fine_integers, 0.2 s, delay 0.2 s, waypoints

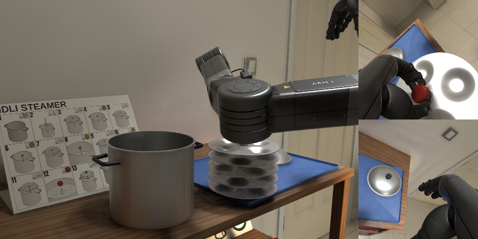R 435 42 460, 0 0 -100, 100 0 0, 96, tips 15 -12 123, 21 106 124, 4 106 125, -13 107 122, -28 104 102. L 443 358 183, 0 0 -100, -29 96 0, 25, tips 15 -28 124, 24 -68 126, 6 -67 124, -10 -43 56, -22 -42 51. Base. Camera -411 842 403, 93 -32 -18, -33 -95 0
43505,4162,45950,22224,22193,-47,9600,1495,-1202,12307,2112,10564,12424,395,10633,12533,-1255,10668,12163,-2815,10436,10223,44257,35817,18266,4599,-31075,23,2462,1519,-2786,12386,2438,-6778,12554,622,-6717,12429,-994,-4290,5553,-2205,-4153,5054,0,0,0

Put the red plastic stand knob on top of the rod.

43515,4150,45936,22240,22197,-13,9600,1492,-1200,12307,2112,10562,12425,393,10631,12533,-1256,10666,12164,-2816,10434,10224,44304,35947,18213,-3327,-31221,38,1007,1619,-3686,12186,2338,-6078,12354,622,-6217,12229,-1005,-4310,5535,-2175,-4152,5047,-39,29,-2
